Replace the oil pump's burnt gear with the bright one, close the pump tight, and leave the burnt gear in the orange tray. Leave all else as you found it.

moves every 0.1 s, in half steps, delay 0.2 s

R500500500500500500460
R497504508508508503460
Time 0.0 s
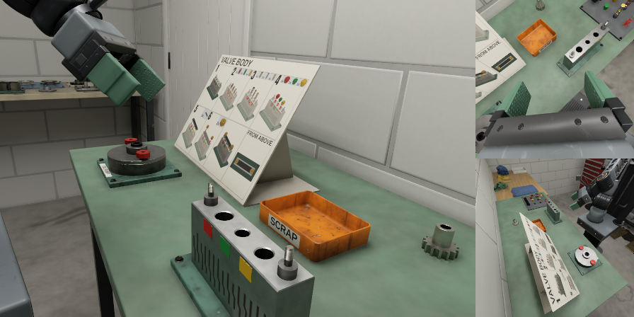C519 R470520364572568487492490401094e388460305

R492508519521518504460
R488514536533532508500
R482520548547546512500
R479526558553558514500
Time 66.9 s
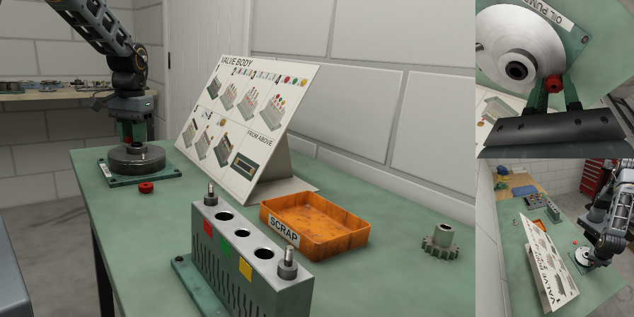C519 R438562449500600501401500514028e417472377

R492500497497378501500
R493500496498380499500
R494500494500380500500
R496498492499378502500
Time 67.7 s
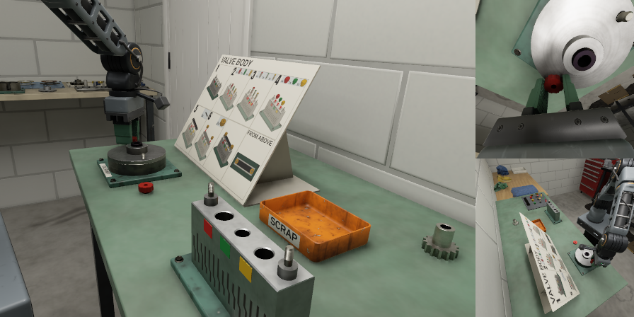C519 R436562447500600501509501400028e416471375

R503498495498424499510
R502498497498456499505
R501500498500482500500
hold
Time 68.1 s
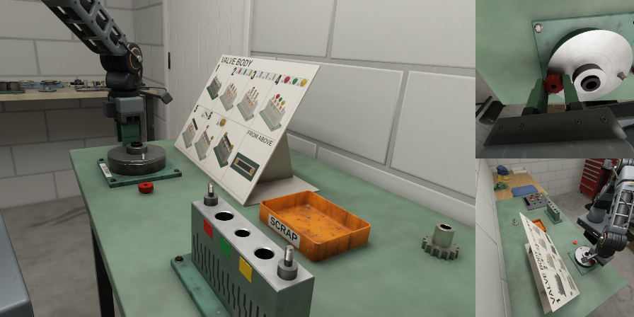C519 R436562446500600501568501427028e416470374

R500498500498504499500
R499498502498528499500
R498500503500558500500
R497502505500588500500
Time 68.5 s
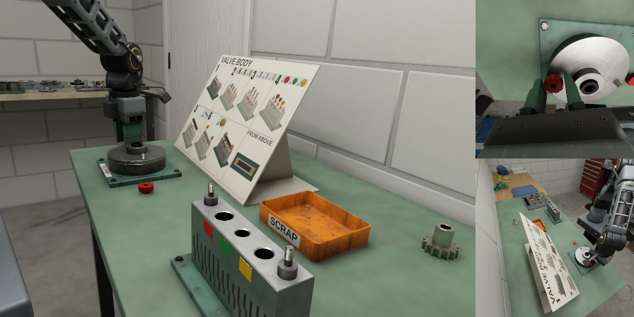C519 R436561446500600501568500427033e416470374

R497500508500610500500
R499500509500618500500
R500500507502620501500
R503500507502622501500
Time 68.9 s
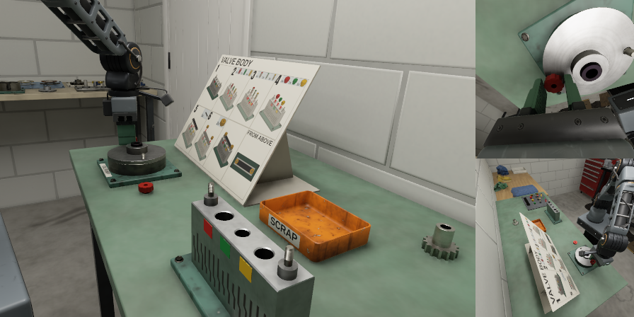C519 R436561447500600500506500400033e416471376

R506500506500622500500
R506500506500620500500
R507500504500620500500
R508500503500622500500
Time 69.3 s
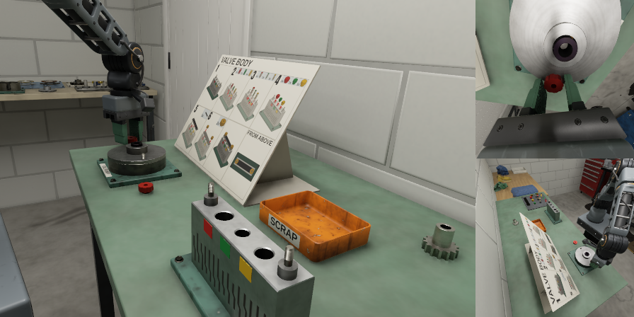C519 R436562449500600500426500433033e417472377

R509500501500622500500
R508500498501620498500
R508500496501620498500
R508500496500620500500
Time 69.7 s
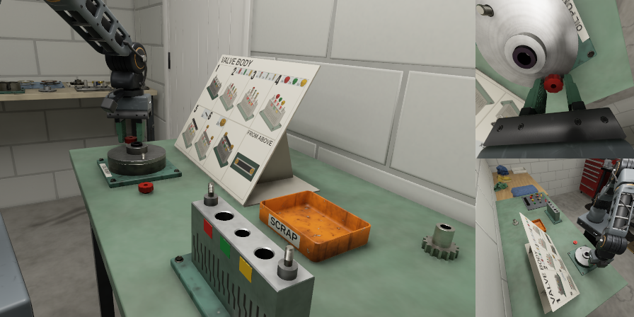C519 R438561449500600500401500516033e417472377

R506500494502618501500
R503500495500600500500
R501500496500576500485
R501500498500544500500
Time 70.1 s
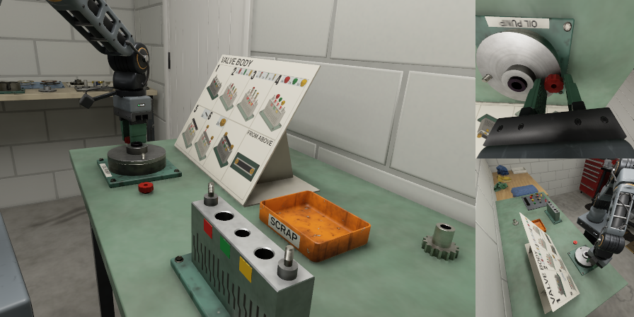C519 R439562448500600501448499586033e418472376

R501500498500518500500
hold
R500500500500494500500
R499498502500464500500
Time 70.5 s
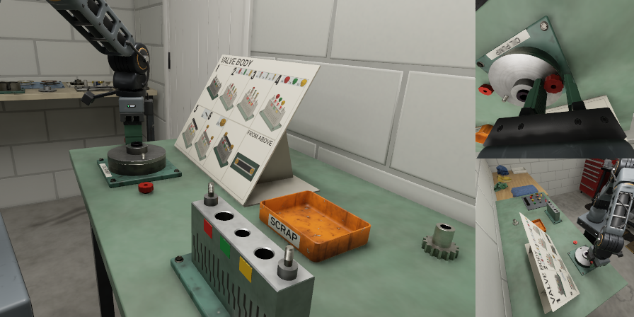C519 R439562448500600500474500597029e418472376

R498498503500432500500
R497498505500404500500
R494498506500388500500
R492498504500380500500
